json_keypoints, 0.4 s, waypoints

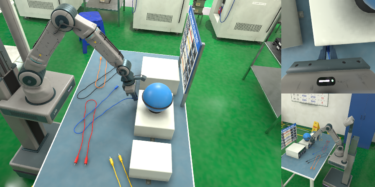R 603 96 53, 31 3 -95, 10 -100 0, 11. Base. Camera 714 -713 904, -7 71 -71, 98 18 7
{"arm": {"points": [565.1, 91.8, 167.0, 601.1, 111.2, 53.1, 604.2, 80.0, 53.1]}, "base": [0.0, 0.0, 0.000]}

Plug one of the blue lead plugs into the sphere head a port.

{"arm": {"points": [564.0, 91.5, 167.4, 598.8, 121.4, 53.5, 604.0, 69.3, 53.4]}, "base": [0.3, 0.0, 0.000]}
